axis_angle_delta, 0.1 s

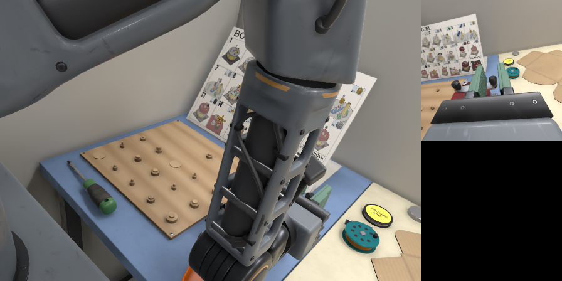R 475 -181 154, 100 -5 2, -5 -100 0, 24. Base. Camera 58 -277 455, 70 49 -52, 64 -75 15

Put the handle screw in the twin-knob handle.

position: 0.1 0.3 2.4; rotation: -0.03 0.91 0.42 1.8
base: 0.0 0.0 0.0
